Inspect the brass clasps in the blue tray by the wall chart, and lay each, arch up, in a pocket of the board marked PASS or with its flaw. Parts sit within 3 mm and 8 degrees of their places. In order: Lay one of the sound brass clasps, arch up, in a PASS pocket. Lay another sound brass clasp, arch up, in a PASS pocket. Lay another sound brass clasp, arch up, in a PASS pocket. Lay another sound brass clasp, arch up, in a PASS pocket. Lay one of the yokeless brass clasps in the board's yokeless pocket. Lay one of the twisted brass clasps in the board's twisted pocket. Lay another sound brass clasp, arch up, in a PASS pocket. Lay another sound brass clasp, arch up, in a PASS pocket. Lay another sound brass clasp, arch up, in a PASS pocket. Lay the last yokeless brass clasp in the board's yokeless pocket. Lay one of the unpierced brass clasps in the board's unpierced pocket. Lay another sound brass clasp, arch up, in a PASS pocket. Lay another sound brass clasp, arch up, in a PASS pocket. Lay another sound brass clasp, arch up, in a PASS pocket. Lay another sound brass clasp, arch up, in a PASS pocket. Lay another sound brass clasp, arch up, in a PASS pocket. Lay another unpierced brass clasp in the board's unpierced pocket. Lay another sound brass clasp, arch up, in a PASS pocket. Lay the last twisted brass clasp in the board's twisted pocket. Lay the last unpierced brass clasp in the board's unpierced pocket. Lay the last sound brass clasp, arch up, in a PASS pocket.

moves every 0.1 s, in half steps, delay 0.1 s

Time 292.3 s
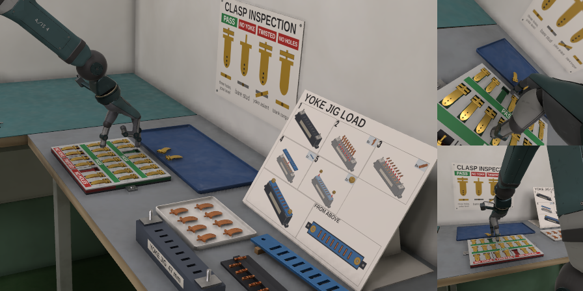C520 R449651661487599493585515551057t515498624i515596625m506544574e370547608

R550504550496496506500
R531508534496496506500
R515512518497498503500
R505510507499500503500
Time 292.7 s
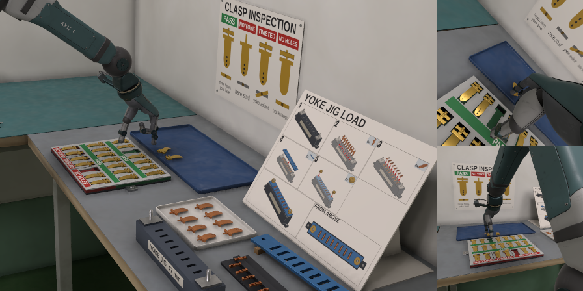C520 R456653668483598489583521552057t515498624i515596625m506544574e378552614

hold
R500500500
hold
hold
hold
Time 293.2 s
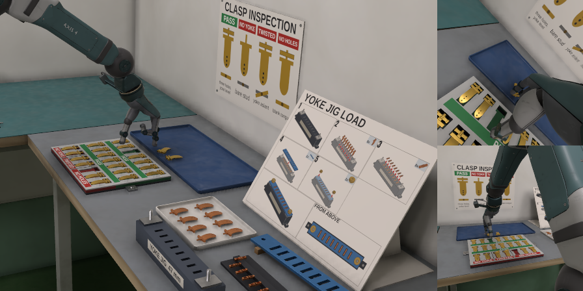C520 R456654668482598489583521552057t515498624i515596625m506544574e378552615

R500510500
R502518499
R502518499
R501510497
R509502488499502498500
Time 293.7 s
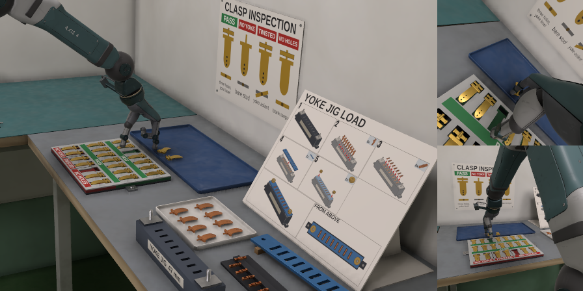C520 R456657668482598489583521552057t515498624i515596625m506544574e380553615

R519500481500506500500
R528500477500508500500
R531500480500506500500
R533500484500506500500
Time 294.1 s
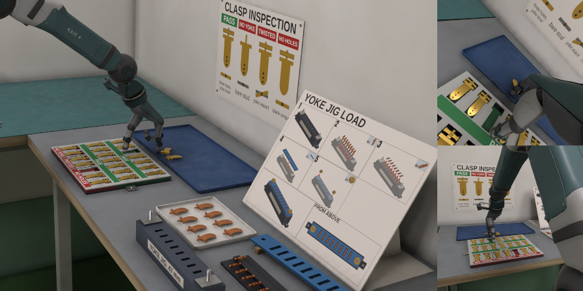C520 R460657665482598490585521549057t515498624i515596625m506544574e382554614

R536500487
R540500494500504500500
R539498503
R527490503
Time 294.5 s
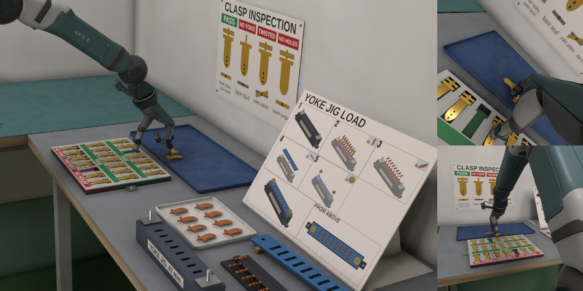C520 R468657663481598490586521546057t515498624i515596625m506544574e387558615

R511482500
R502476499
R500476500
R500486500
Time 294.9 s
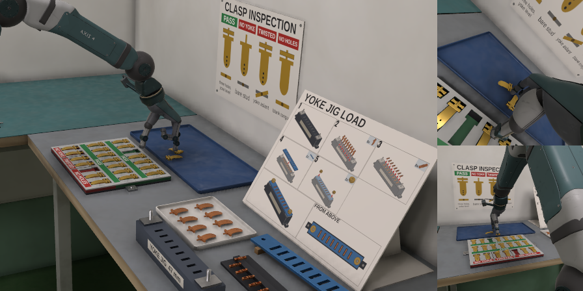C520 R470653664481598490586521546057t515498624i515596625m506544574e386557615

hold
hold
hold
R497500497500502500500
R495500493
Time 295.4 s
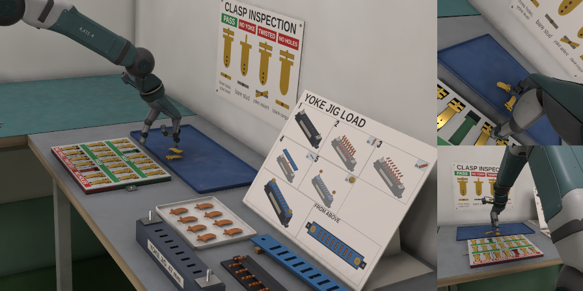C520 R470652663481598490586521546057t515498624i515596625m506544574e386557615

R498506494
R501510497
R500510500
hold
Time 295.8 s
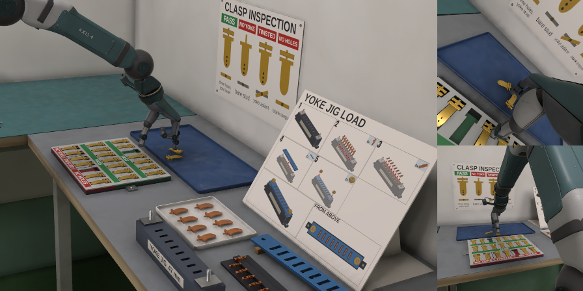C520 R470654663481598490587521545057t515498624i515596625m506544574e386557614

hold
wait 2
R500508500
R500518500
R500518500
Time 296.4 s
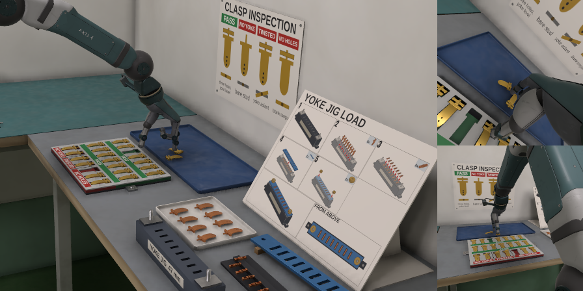C520 R470655663481598490587521545057t515498624i515596625m506544574e386557615

R501512502
R512504509
R521500518
R526500527500498500500
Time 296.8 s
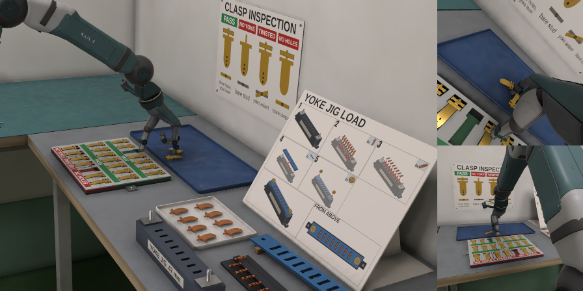C520 R471657664481598490587521545057t515498624i515596625m506544574e389559616

R523500530
R520500533501496497500
R516500535501496497500
R509500537500494500500
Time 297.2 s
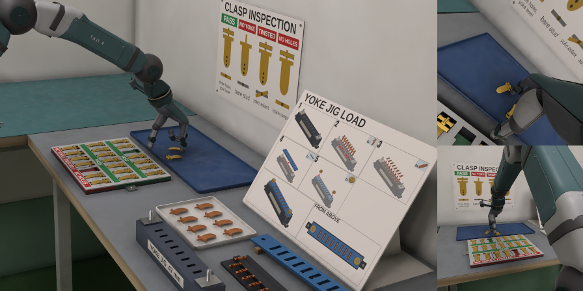C520 R476657670482598490586521547057t515498624i515596625m506544574e392564620

R503498539500494500500
R502490529503496497500
R504484518506498492500t500505500i500494500
R514498521511498483500t500510496i500488490
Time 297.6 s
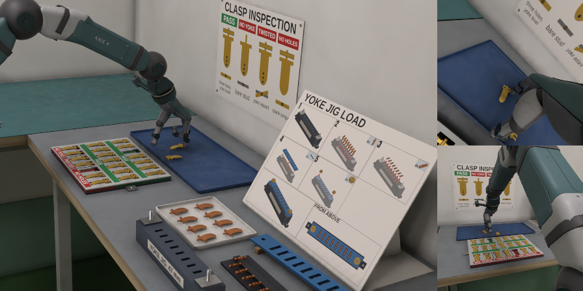C520 R477656677484598490584519550056t515498624i515596625m506544574e392565622

R522522533514498478500t500512488i500488488
R519534529514498478500t501512483i501490484
R513526519511500483500t500506496i500499500m500500499
R505514507t499500498i500498495m500500501
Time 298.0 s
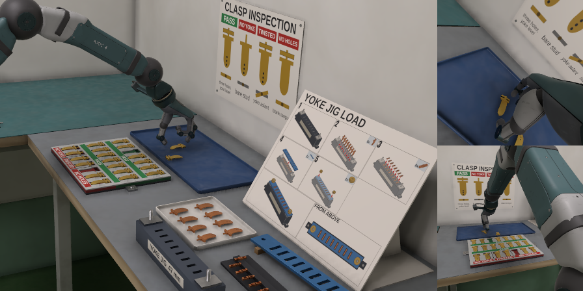C520 R481659682497600499585503552033t516513611i516579611m506544574e393566623

R501506502503500497500t499500499i500500499m500500501
Rt500503496i501497497m500500499
R500498500t500501498i500501500m500500499
Rt500501501i500498499m500500498
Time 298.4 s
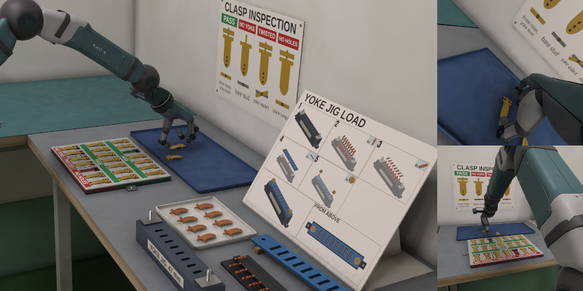C520 R482661683500600501585500552031t515515610i516578610m506544574e393566623

Rt500500497i500500497m500500501
Rt500499500i500499500m500500501
Rt500502499i500498500m500500498
Rt500500498i500500499m500500501
Ri500501498m500500501
R500500500498498501500
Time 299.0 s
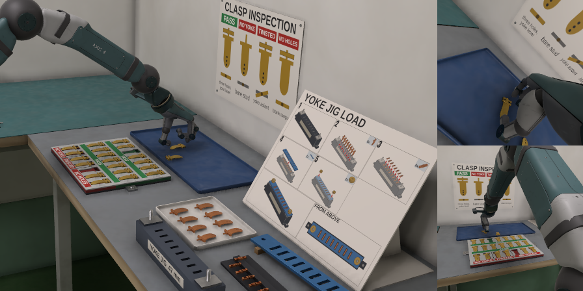C520 R482661683500600501585500552030t516516608i516577608m506543574e393566623

R500502500495492498500
R499504498492486494500
R499506498491484493500
R499506498491484493500
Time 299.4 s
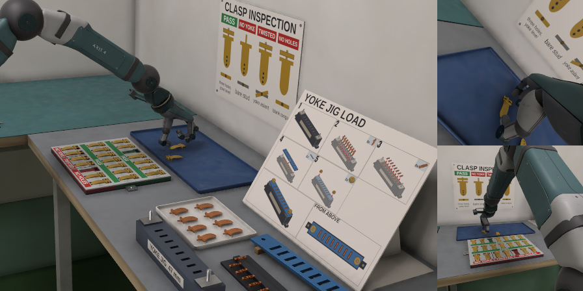C520 R482661682503600496581500559030t516515607i516578607m506544574e393567623

R499508498494490496500
R500510500
R500510500
R500508500
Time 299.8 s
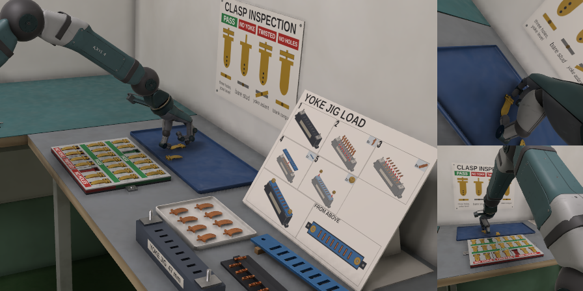C520 R482663682505600493578500562030t516515607i516578607m506544574e394567624

R500504500
hold
Rt501505499i501495500
hold
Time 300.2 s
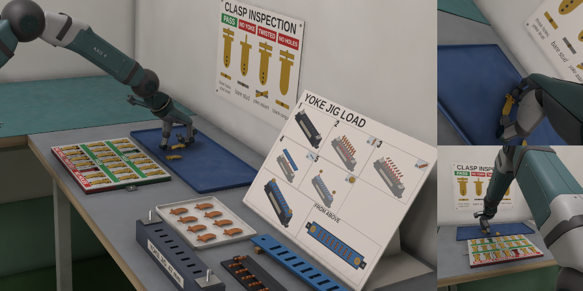C520 R482664682505600493578500562029t516516607i516577607m506544574e394567624

Ri501495500
Rt500501500i499500500
Rt500502500i500498500m500500499
Rt500503499i500497499m500500497
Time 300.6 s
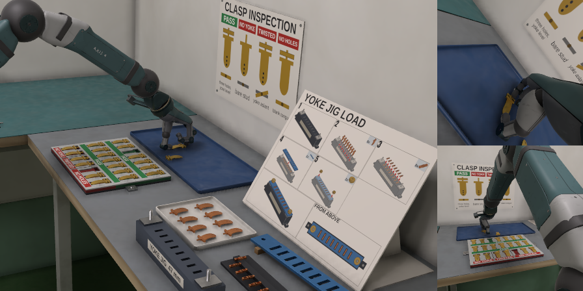C520 R482664682506600494578500562025t516519607i516575607m506544574e394567624

hold
Rt500504499i501496499m500500497
Rm500500497
Rm500500497
Rm500500497
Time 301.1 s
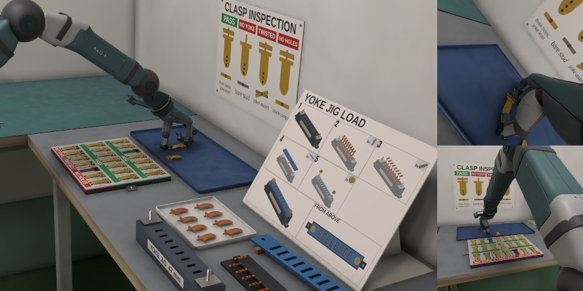C520 R482664682506600494578500562025t516519607i517574607m506544570e394567624

R500498500
R500490500m500500497
R497480497
R483470481
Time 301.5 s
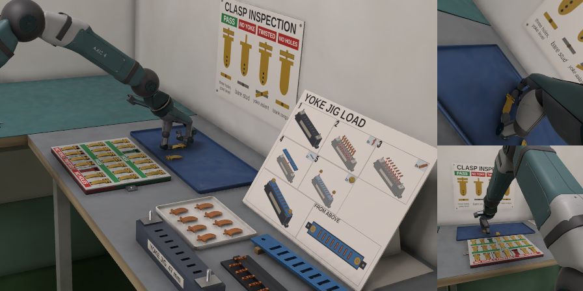C520 R482663682505600493578500562025t516519607i517574608m506544566e393566623

R464470464500502500500
R444478443500504500500
R430490427501506502500
R422496417499506503500i500496499m500501499
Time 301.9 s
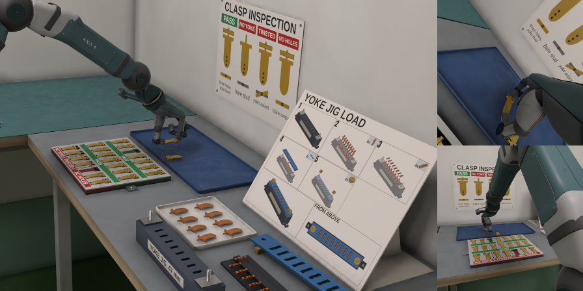C520 R473658674506600494579499561025t516519607i517574608m506544565e384556617

R419498416499506503500
R419500416500506500500
R419500414500508500500
R417500415499508503500
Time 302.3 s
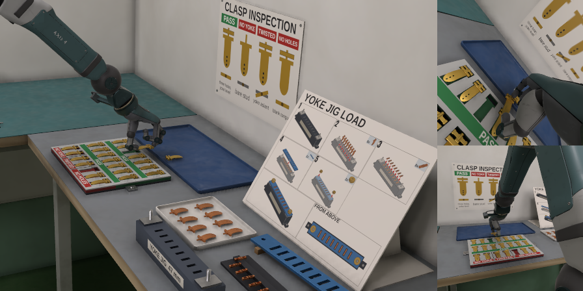C520 R457657656506600494582499557025t516519607i516574608m506545564e371547607

R419500414499510503500
R421500415499510503500
R425500418499510503500
R435502430499510503500
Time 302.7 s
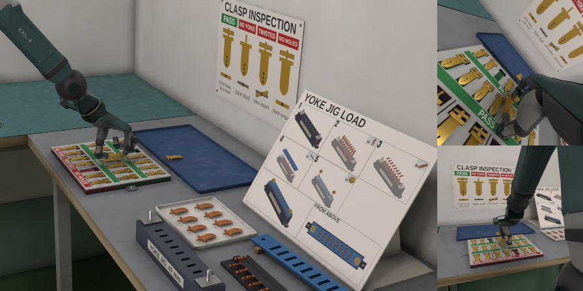C520 R440657639505600493586499551025t516519607i516574608m506545564e357541598

R448506442500508500500
R465510461500506500500
R481512477
R494508489499502503500
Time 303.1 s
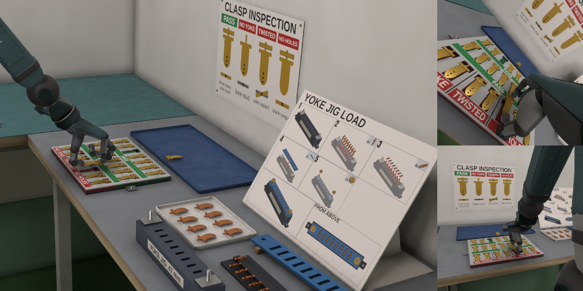C520 R430658629505600494589499546025t516519607i516574608m506545564e350540594

hold
hold
hold
hold
hold
